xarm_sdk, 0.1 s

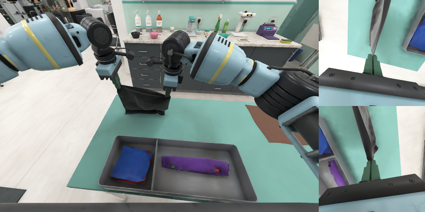R 575 -38 1020, 14 6 -99, 99 -11 13, 2. L 598 184 1049, 12 -2 -99, -99 11 -13, 2. Base. Head 0 46. Camera 179 0 1347, 70 0 -72, 0 -100 0
right.set_servo_cartesian([574.6, -37.7, 1020.4, 172.6, -4.4, 84.4])
right.set_gripper_position(14)
left.set_servo_cartesian([598.1, 183.6, 1049.0, -172.8, -0.3, -96.6])
left.set_gripper_position(15)
base.move(0.0, 0.0, 0.0)
head.move(0.0, 45.9)

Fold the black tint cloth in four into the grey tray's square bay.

right.set_servo_cartesian([558.2, -35.4, 1005.1, 173.4, -4.3, 84.4])
right.set_gripper_position(22)
left.set_servo_cartesian([581.9, 185.3, 1034.0, -173.7, -0.4, -96.1])
left.set_gripper_position(23)
